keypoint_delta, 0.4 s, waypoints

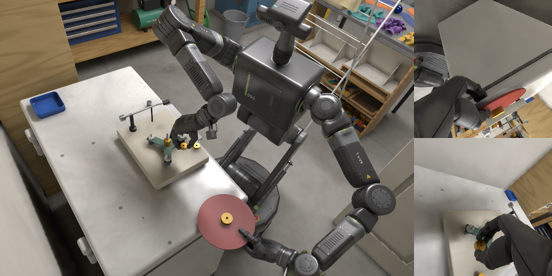R 2 780 637, 0 100 0, -99 0 12, 16, tips 15 31 124, 24 62 126, 6 62 125, -10 44 56, -22 42 51. L 204 900 386, -75 -24 62, 19 -97 -15, 10, tips 15 -35 124, 24 -60 125, 6 -60 125, -10 -43 56, -22 -41 51. Base. Camera 1756, 8 75 65, 99 -10 0

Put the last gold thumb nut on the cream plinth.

R532500513476501487524501513t501510497i498492497m500496498r500500500l500500500 L500499500498509502501489499t507454472i494532482m499525485r500500500l501501501 B500500500
